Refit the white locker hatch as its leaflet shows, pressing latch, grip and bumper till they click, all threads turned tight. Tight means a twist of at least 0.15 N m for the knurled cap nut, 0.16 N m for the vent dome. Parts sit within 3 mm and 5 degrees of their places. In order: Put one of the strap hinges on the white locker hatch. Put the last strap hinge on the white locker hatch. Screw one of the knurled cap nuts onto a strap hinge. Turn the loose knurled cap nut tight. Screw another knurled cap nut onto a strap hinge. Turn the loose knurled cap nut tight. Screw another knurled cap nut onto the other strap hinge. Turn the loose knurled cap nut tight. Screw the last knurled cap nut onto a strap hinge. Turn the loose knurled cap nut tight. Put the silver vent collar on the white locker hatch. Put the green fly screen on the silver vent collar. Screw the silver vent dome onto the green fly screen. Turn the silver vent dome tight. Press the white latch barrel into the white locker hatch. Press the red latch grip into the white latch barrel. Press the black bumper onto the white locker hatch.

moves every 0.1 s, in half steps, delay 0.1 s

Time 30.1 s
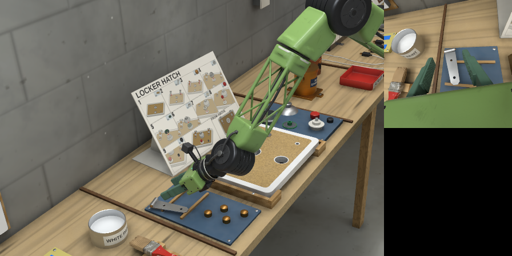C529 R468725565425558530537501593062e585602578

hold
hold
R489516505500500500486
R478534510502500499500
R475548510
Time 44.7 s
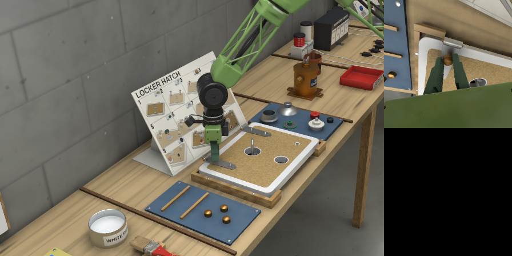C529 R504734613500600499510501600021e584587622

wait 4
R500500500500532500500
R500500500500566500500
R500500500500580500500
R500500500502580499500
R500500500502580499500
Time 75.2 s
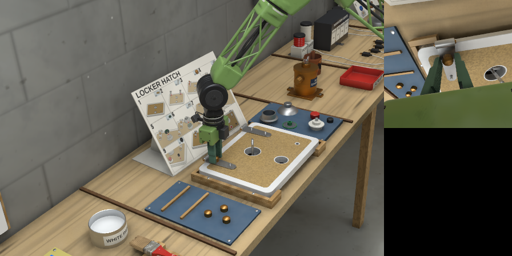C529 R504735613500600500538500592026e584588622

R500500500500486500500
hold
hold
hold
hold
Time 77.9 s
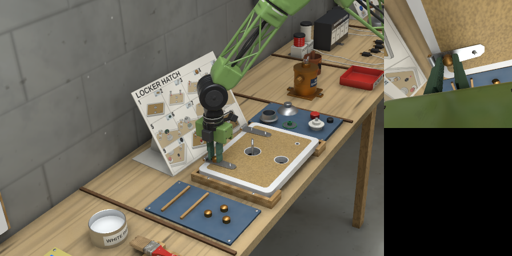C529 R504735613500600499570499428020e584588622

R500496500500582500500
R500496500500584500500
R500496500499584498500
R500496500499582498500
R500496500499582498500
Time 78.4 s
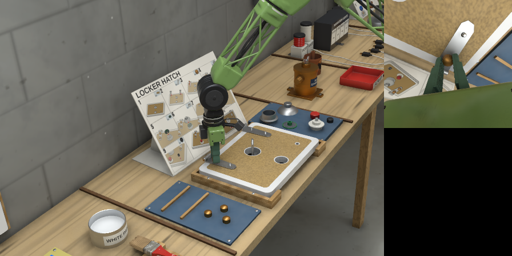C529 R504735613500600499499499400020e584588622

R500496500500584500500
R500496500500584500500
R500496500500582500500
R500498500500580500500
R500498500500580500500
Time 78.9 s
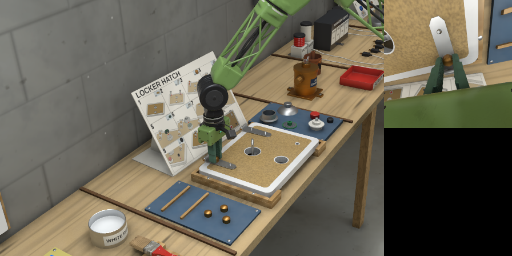C529 R504735613499600499430499429020e584588622

R500498500499580498500
R500498500499580498500
R500498500500580500500
R500498500500580500500
R500498500500580500500
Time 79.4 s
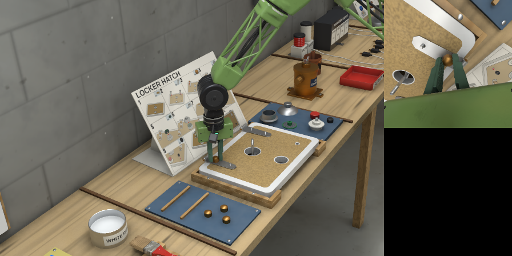C529 R504735613499600499400499496020e584588622

R500498500500580500500
R500498500499580498500
R500498500499580498500
R500498500499576498500
R500498500500548500500
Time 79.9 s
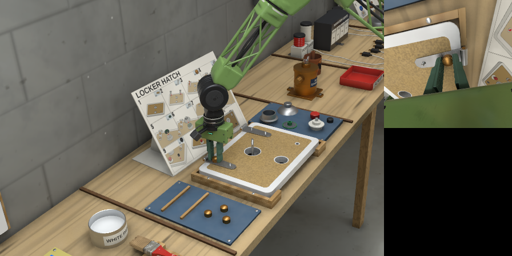C529 R504735613500600499423500564021e584588622

R500498500500520500500
hold
hold
R500498500500502500511
hold
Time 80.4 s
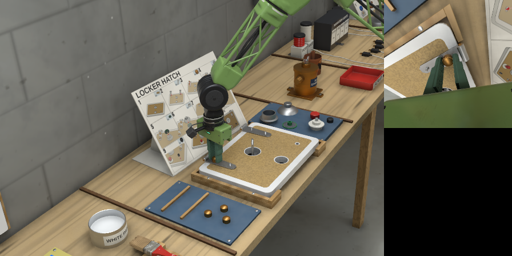C529 R504735613500600499433500575021e584588622

hold
hold
hold
hold
R501476497502498499500
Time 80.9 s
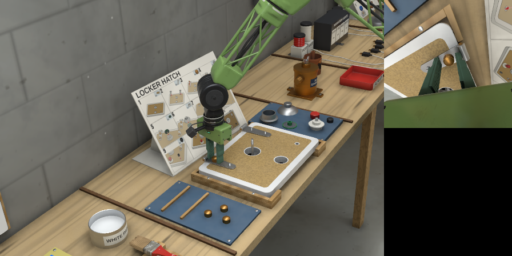C529 R504735613500600499434500575032e584588622

R502452489502492499500
R503450472500468500500
R501470456500440500500
R500486450500428500500
R503492452500426500500
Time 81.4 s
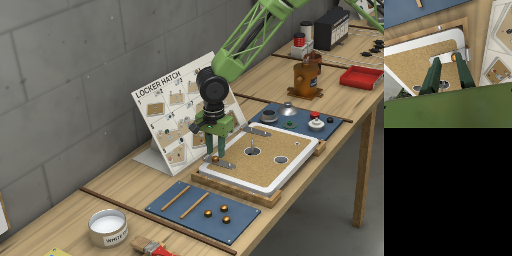C529 R505725604500600500411500545032e589584618

R504500456498428501500
R502502457498428501518
R502502460500426500500
R503504462500426500500
R504504463500428500500
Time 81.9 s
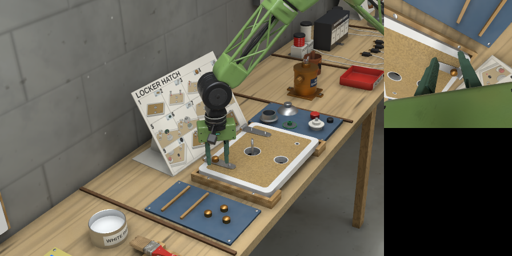C529 R506726593500600499402500478050e589584611

R504502463500428500500
R502502464500426500500
R501502463500426500500
R501502463500428500500
R501504463500428500500
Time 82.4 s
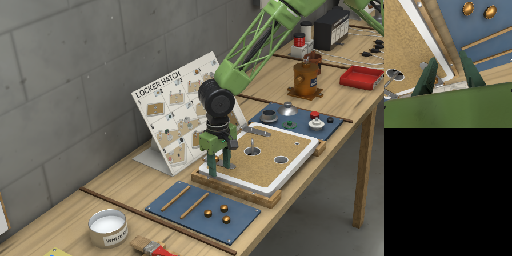C529 R507727583500600500438500421050e590585605

R501504463500426500500
R503504462500426500500
R503502462500428500500
R502502460500428500500
R504504456500426500500
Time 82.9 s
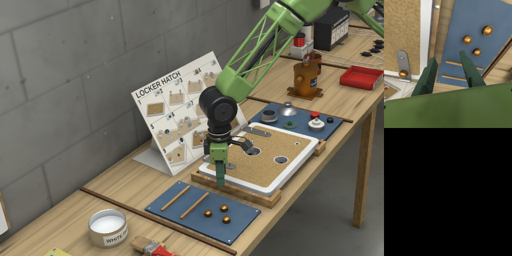C529 R508727573500600500502500400050e590587599

R503506454500428500500
R502508453500430500500
R503512454500438500500
R503518469498460501500
R502522484497482499500
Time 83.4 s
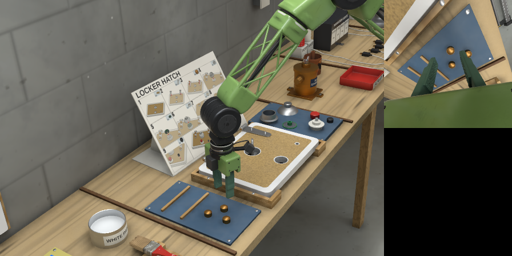C529 R509730561500600500556500417050e590590592

R501516494499494498500
hold
hold
hold
hold
hold
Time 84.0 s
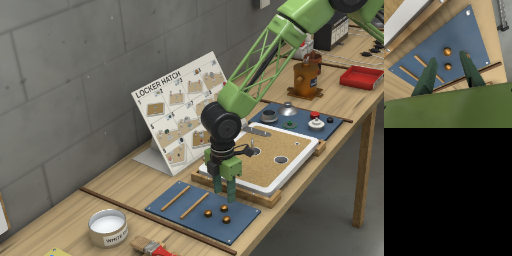C529 R509732561501600500558499419050e589591591

hold
hold
R500502500
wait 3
R497520499501500502486
R496542501
R496550501
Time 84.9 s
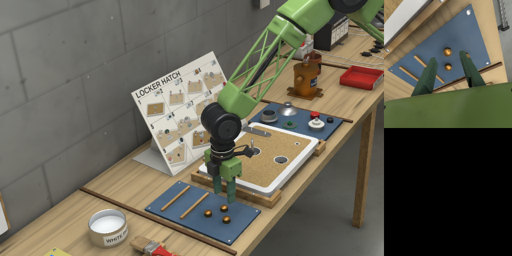C529 R509735561500600500559500419047e587594590

R498538501
R500528500
R500522500
hold
hold
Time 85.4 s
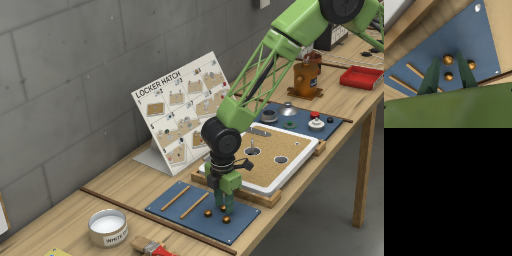C529 R508744561500600500558500419036e584598589

R499498498500500500481
hold
R500500500
hold
hold
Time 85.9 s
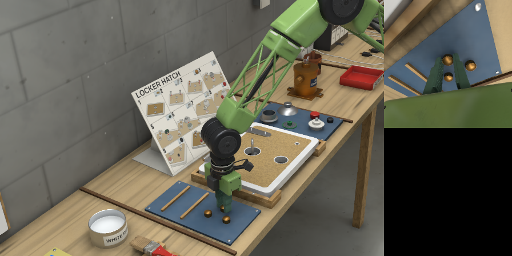C529 R508744561500600500558500419022e584598589

hold
R500500500500500500494
hold
hold
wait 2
R501482504
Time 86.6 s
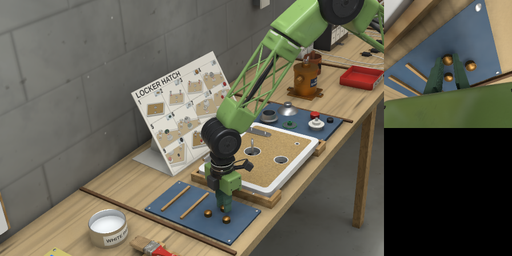C529 R508744561500600500558500419022e584598589

R502462511500492500500
R506456527500466500500
R506466542500440500500
R508476548500428500500
R510482547500426500500
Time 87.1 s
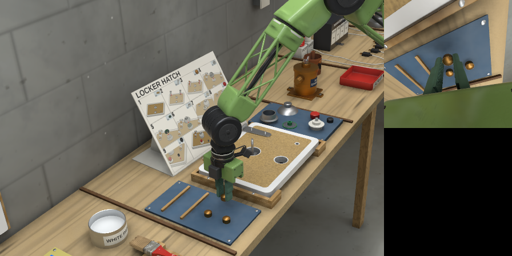C529 R509736568500600500580500441022e588591595

R509488542500426500500
R506488542500426500500
R508488540500426500500
R507490539502426499500
R507492539502426499500
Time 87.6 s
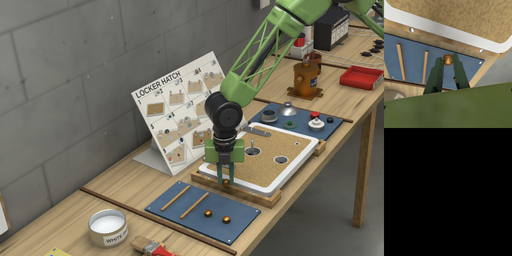C529 R511732579500600499600500506022e590586602

R507492539500426500500
R507490539500426500500
R506490537500426500500
R507490539500426500500
R509490542500426500500
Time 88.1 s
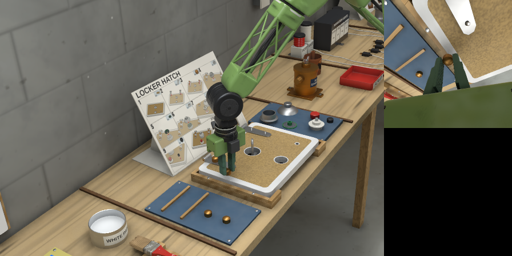C529 R513730589500600500573500568022e591583609

R510490544500426500500
R508490548500428500500
R508494548500432500500
R509498545500442500500
R506508530500464500500
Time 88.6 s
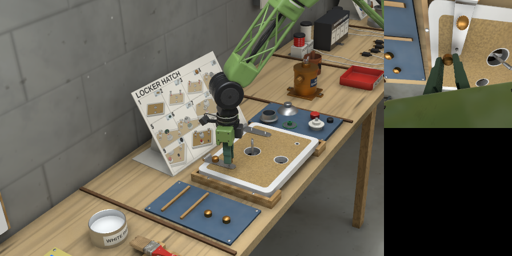C529 R515728602500600500516500599022e593580617

R503516515
hold
R500504500
hold
R500500500
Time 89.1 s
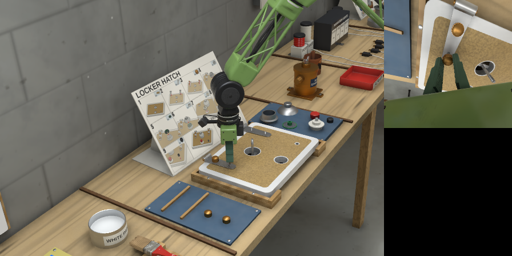C529 R515730605500600500505500600022e592581617

R500500500500498500500
hold
R500500500500500500500
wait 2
R498504501
R498508501
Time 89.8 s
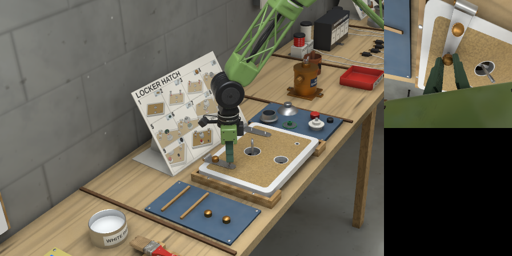C529 R515730605500600500505500600022e592581617

R498510501
R500508500
R500508500
R500510500
R500510500
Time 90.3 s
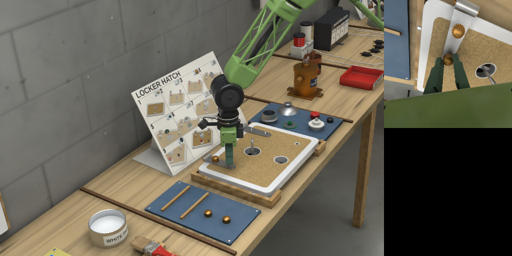C529 R515732605500600500505500600022e590582617

R500508500
R500506500
hold
R500500500
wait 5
R500500500500534500500
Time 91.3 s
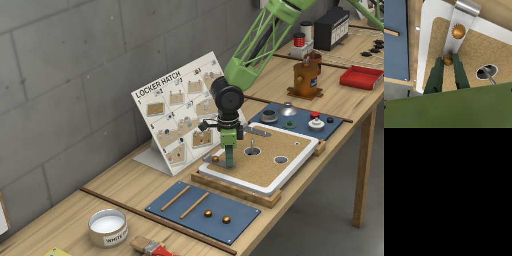C529 R515733605500600500505500600022e590583617

R500500500500568500500
R500500500500580500500
R500500500502580499500
R500500500502580499500
R500500500500582500500
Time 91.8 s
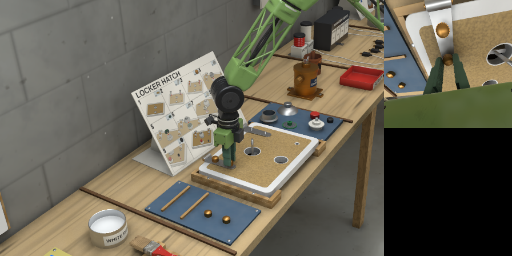C529 R515733605500600500562500578022e590583617

R500500500500582500500
R500500500500580500500
R500500500500580500500
R500500500500580500500
R500500500500580500500
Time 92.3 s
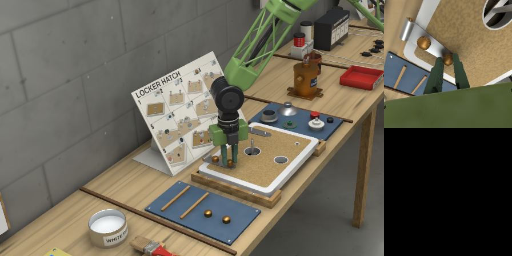C529 R515734605500600500599500514022e590583617

R500500500500582500500
R500500500500582500500
R500500500500580500500
R500500500500580500500
R500500500500580500500
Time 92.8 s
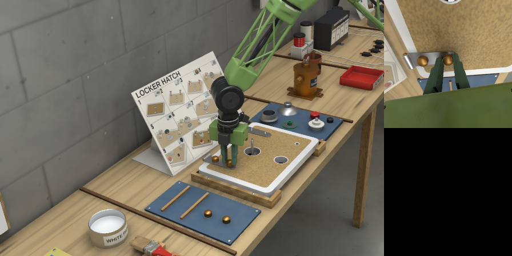C529 R515734605500600500582500442022e590583617

R500500500499580498500
R500500500499582498500
R500500500500582500500
R500500500500580500500
R500502500500580500500
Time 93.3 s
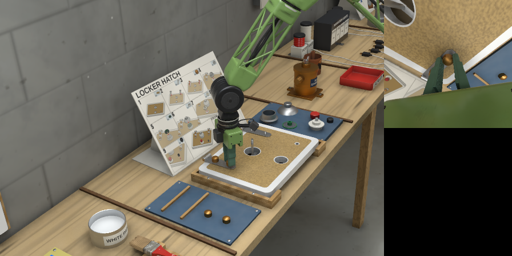C529 R515734605500600500520499402022e590583617

R500502500500580500500
R500502500500580500500
R500502500500582500500
R500502500500582500500
R500502500500580500500
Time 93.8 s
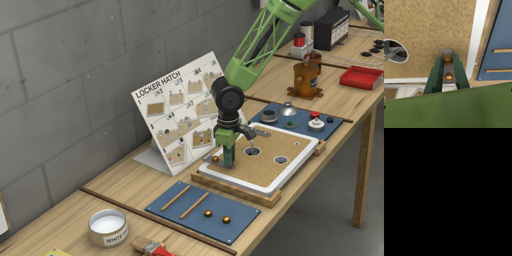C529 R515734605500600499447499415022e590583617

R500502500500580500500
R500502500499580498500
R500502500499582498500
R498502501500582500500
R498502501502580499500
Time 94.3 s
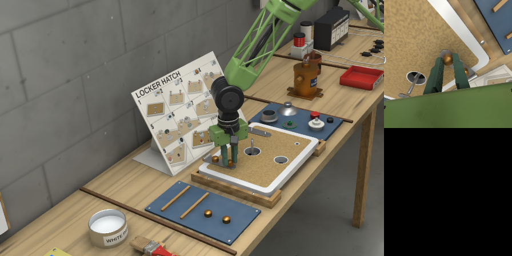C529 R515734605500600499403500475022e590583617

R500502500502580499500
R500502500500580500500
R500502500500580500500
R500502500500582500500
R500502500500582500500
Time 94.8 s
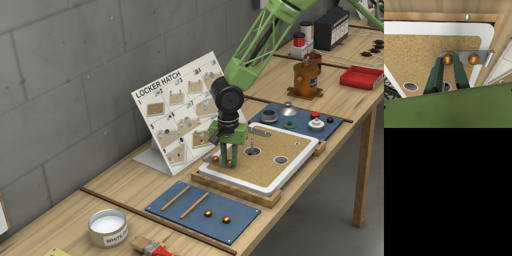C529 R515734605500600500412500548022e590583617

R500502500500580500500
R500502500500580500500
R500502500500576500510
R500502500500548500506
hold
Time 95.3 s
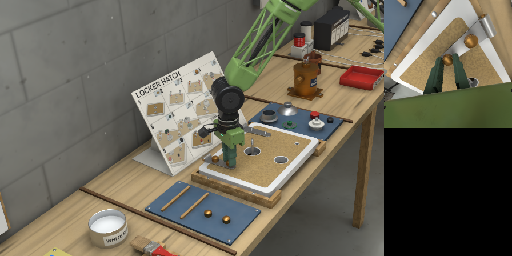C529 R515734605500600500465500594028e590583617

R500500500500502500500
hold
hold
R500500500500466500500
R500500500500432500500
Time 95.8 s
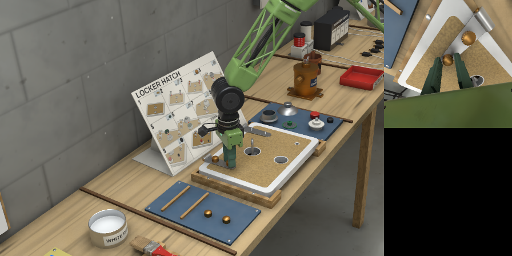C529 R515734605500600500459500591028e590583617

R500500500500418500500
R500500500500416500500
R500500500500416500500
R500500500500418500500
R500500500500418500500
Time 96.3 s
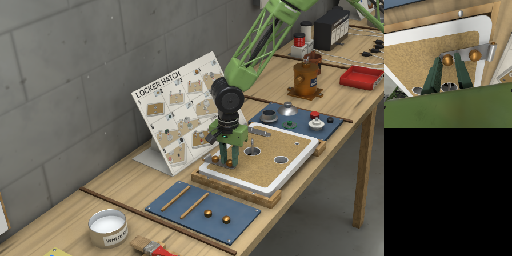C529 R515734605500600500407500537028e590583617

R500500500500418500500
R500500500500418500500
R500500500500416500500
R500500500500416500500
R500500500500418500500
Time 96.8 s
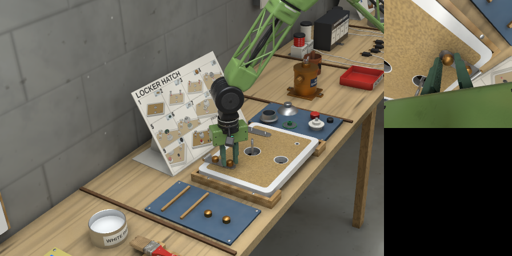C529 R515734605500600500408500461028e589583617

R500500500500418500500
R500500500500418500500
R500500500500418500500
R500500500500416500500
R500500500500416500500
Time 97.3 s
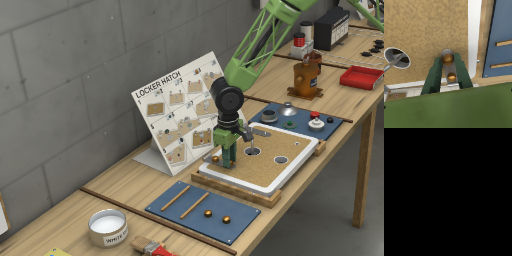C529 R515734605500600500462500408028e589583617

R500500500500418500500
R500500500500418500500
R500500500500418500500
R500500500500418500500
R500500500500418500500
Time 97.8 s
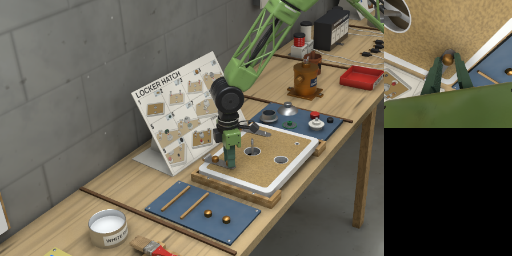C529 R515734605500600500537500407028e589583617

R500500500500416500500
R500500500500416500500
R500500500500418500500
R500500500500418500500
R500500500500418500500
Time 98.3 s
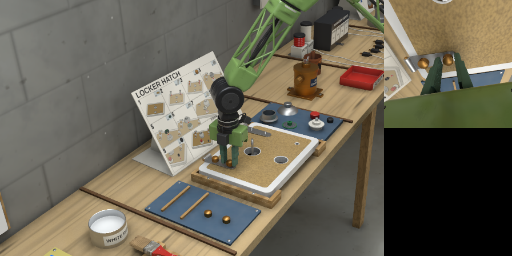C529 R515734605500600500592500460028e589583617

R500500500500418500500
R500500500500418500500
R500500500500416500500
R500500500500416500500
R500500500500426500490
